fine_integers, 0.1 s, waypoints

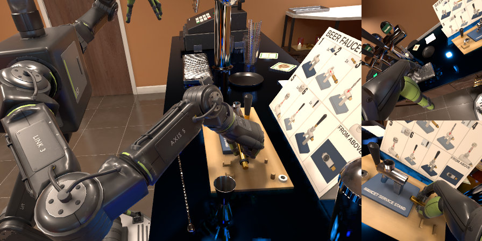R 527 -261 983, 2 24 -97, 99 -11 -1, 11, tips 15 34 124, 24 60 125, 7 60 125, -10 40 60, -21 40 54. L 322 260 1250, 0 0 -100, -100 0 0, 96, tips 15 12 123, 21 -106 124, 4 -106 125, -13 -107 122, -28 -104 102. Base. Camera 329 -750 1406, 8 85 -53, 99 -14 -8
52738,-26143,98287,-22102,-19722,-2575,1106,1510,3397,12435,2357,6004,12540,661,6002,12538,-979,4025,5958,-2091,4019,5414,32168,26042,125006,22200,-22179,-5,9600,1503,1199,12308,2111,-10567,12423,398,-10621,12529,-1256,-10689,12155,-2817,-10438,10222,0,0,0

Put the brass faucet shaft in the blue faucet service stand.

52793,-26137,99546,-22213,-19736,-2609,0,1618,4726,12001,2277,5406,12361,568,5320,12243,-982,4127,5738,-2119,4109,5148,32220,26076,124983,22201,-22186,14,9600,1501,1195,12310,2112,-10563,12425,398,-10616,12531,-1257,-10692,12153,-2817,-10435,10224,-15,3,1
